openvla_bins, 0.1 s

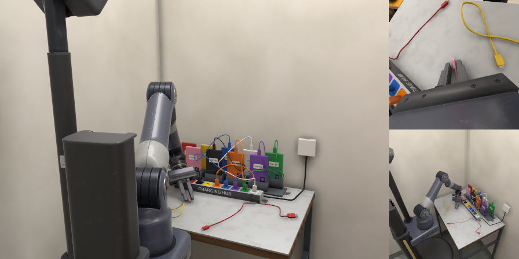R -24 267 1400, 30 83 -47, -94 18 -27, 16. Base. Camera 590, -1 -97 -22

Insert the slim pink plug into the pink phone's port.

128 129 129 128 128 128 0 128 128 128
